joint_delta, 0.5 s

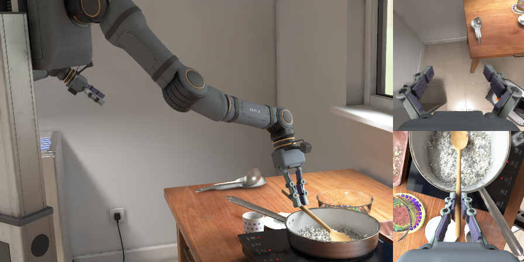R joints 9 39 57 16 -77 -75, 362 -612 148, -21 -36 -91, -87 50 0, 11. L joints 4 40 97 73 -61 129, 570 282 357, 56 -52 -65, -73 -68 -9, 106. Torso joints 938. Camera -941 -1147 632, 82 54 -20, 54 -84 -5

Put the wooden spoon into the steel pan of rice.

R495501505503504504525
